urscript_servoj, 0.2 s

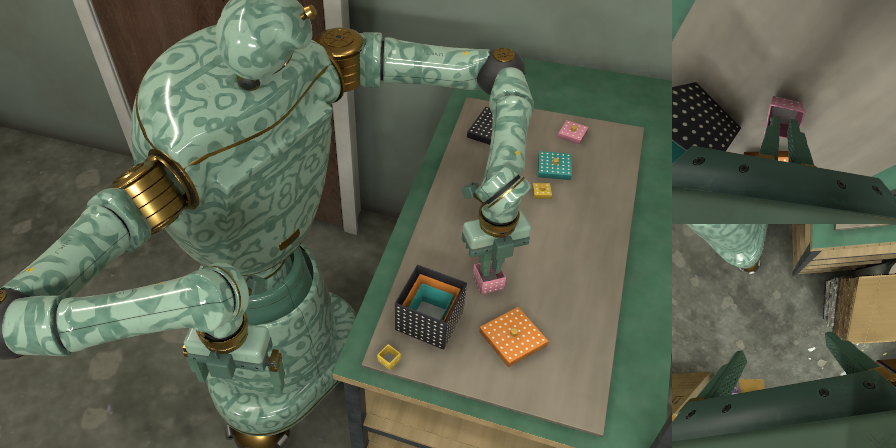R joints 141 74 -112 124 -115 118 -111, 418 -339 190, 1 0 -100, 87 50 0, 110. L joints 103 37 -94 98 119 -102 58, 540 167 59, 0 -1 -100, 57 82 -1, 12. Torso joints 207. Camera 927 -596 1121, -48 46 -74, 74 67 -7
servoj([2.4604, 1.2921, -1.9525, 2.1594, -2.0000, 2.0552, -1.9394]) # right
rq_move(0) # right
servoj([1.7901, 0.6471, -1.6405, 1.7157, 2.0855, -1.7795, 1.0173]) # left
rq_move(227) # left
set_torso([0.207])

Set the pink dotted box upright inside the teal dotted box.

servoj([1.7642, 0.6457, -1.6425, 1.7134, 2.0521, -1.7591, 1.0093]) # left
